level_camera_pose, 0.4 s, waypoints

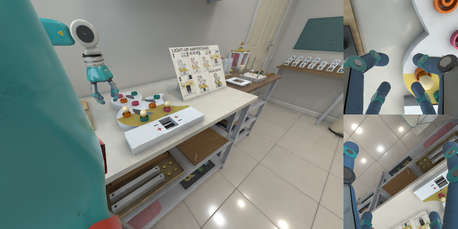R 186 -65 120, 0 100 0, -62 0 78, 126, tips 0 -73 123, 72 0 123, 0 72 123, -72 0 123. L -262 209 425, 0 100 1, 21 -1 98, 46, tips 0 30 123, 29 0 123, 0 -30 123, -30 0 123. Base. Head 52 34. Camera 318, 0 57 82, 100 0 0
R546484280500600500438500578126t500500500i500500500m500500500r500500500 L434552356500600501521499598046t500500500i500500500m500500500r500500500 B500500500 E500500

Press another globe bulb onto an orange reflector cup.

L398552351499600501522499598045m500499499 E499499
